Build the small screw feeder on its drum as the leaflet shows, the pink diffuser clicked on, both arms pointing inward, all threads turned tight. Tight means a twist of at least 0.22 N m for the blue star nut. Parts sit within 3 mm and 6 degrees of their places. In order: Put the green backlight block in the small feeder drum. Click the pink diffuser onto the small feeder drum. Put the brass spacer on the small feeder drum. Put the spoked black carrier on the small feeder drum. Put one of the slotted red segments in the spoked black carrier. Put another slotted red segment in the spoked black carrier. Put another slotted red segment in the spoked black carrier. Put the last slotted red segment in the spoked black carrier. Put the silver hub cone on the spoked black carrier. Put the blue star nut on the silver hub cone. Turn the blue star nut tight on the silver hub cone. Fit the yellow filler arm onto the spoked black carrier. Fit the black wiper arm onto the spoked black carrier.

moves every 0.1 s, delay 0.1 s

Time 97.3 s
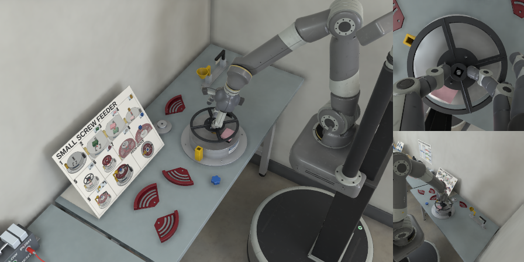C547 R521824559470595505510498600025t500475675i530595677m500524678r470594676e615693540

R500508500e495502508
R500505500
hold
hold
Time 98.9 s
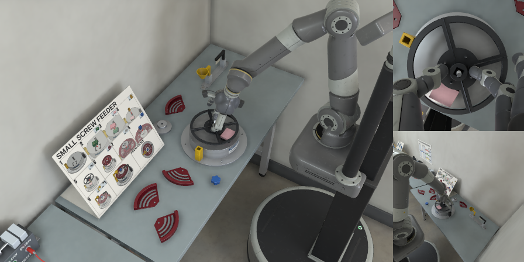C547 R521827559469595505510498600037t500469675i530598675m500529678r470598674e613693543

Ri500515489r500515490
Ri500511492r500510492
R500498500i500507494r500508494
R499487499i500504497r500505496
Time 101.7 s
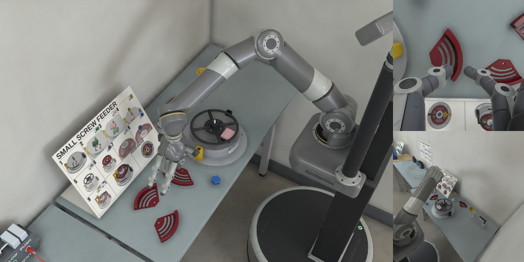C547 R481835506500600497450498413018t500478676i530621660m500520678r470620661e559726554

hold
Rr500503497
Rr500503497
R500502500r500503497
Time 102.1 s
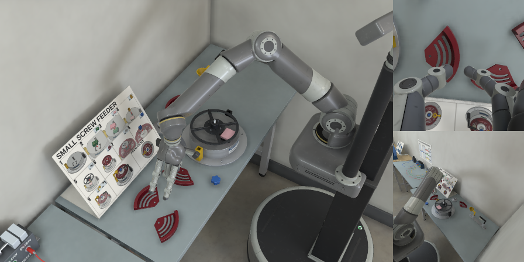C547 R480837504499600498457498410018t500478676i530621660m500520678r470618663e558728553

R501510500r500503497
R501520500499499500500r500504496
R501526500i500505496
R500525500r500506495
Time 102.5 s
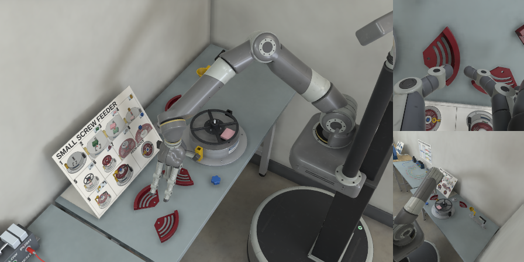C547 R481840504499600498457498410019t500478676i530621660m500520678r470616665e556730554

R501517500i500503497
R500509500500500501500
R500504500r500505496
Rr500505496
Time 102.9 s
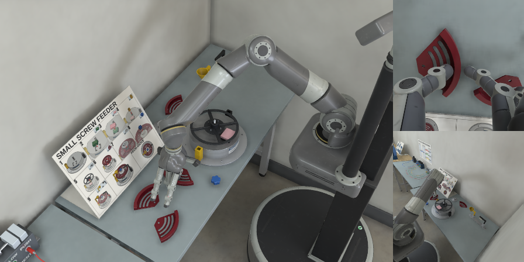C547 R481849504499600498458497409018t500478675i530625657m500520678r470618663e554733554

Rt500499501r500505496
Rr500504496
Rt500502501m500497500r500503497
Rt500503501m500496500
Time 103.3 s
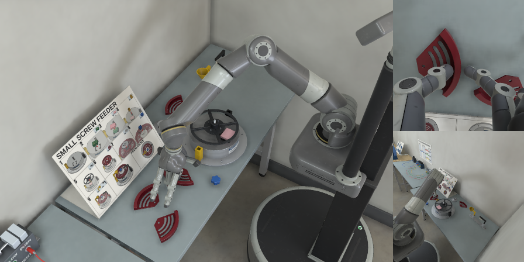C547 R481849504499600498458498409018t500479675i530625656m500520678r470622659e554733553

Rm500496500
Rt500504500m500496500
Rt500504500m500496500
Rt500504500m500499500
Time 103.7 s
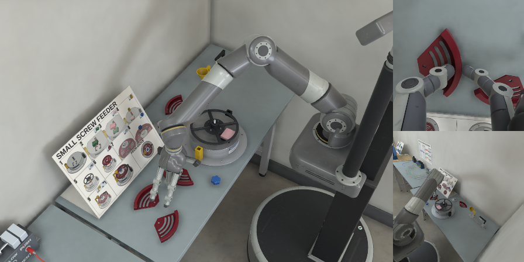C547 R481849504499600498458498409012t500481676i530625656m500516678r470624657e554733553

Rt500504500m500501500
Rt500505498i500497503m500489496r500498502
Rt500511495i500493506m500476489r500493506
Rt500517492i500493506m500467483
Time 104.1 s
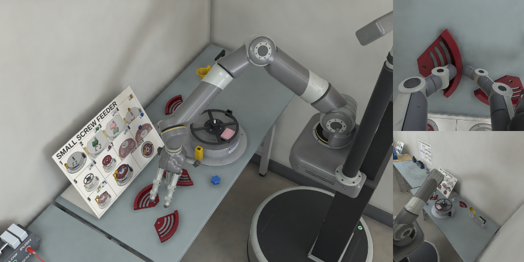C547 R481849504498600498458497409008t500484675i530625657m500516678r470624657e554733554

R501499500t500517492i500492506m500469484r500492506
R501488502500501500500t500518492i500492506r500492506
R500475505500504500500i500492506r500492506e509489504
R499463516500512501500i500492505r500492505e516482507
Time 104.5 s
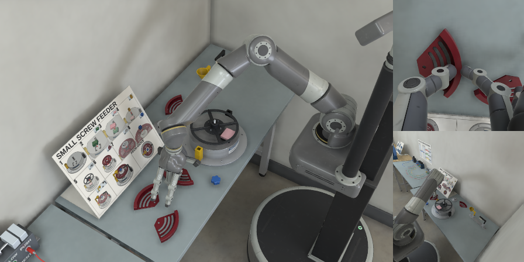C547 R481849504499600498457497410006t500484675i530617664m500513677r470616664e555732554

R499458529501522501500i500492505r500492505
R501460538501529501500i500492505r500492505
R503465545501533501500i500492505r500492505
R507471550501535500500i500492504r500492504
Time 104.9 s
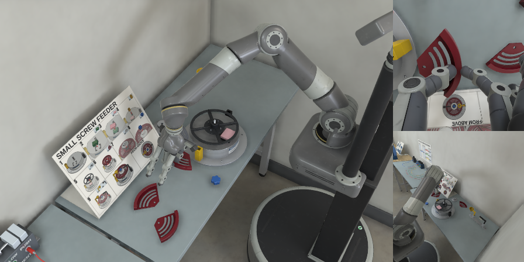C547 R481831516496600499432497427006t500485675i530606671m500513677r470606671e564722557

R512476551501535500500
R516481551501535500500
R519484552501535500500i500496502r500496501
R521488552500535499500e523488507
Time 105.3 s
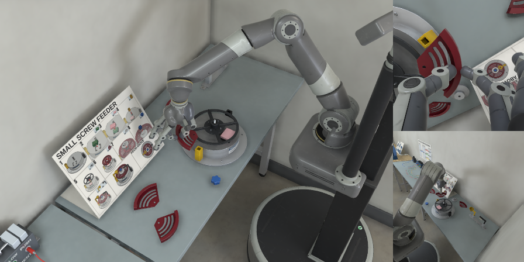C547 R484820536495600502406496467006t500485675i530598675m500513677r470598675e577712559

R522492550499534499500
R523497549498534499500
R522502545498533500500
R516511534498525500500
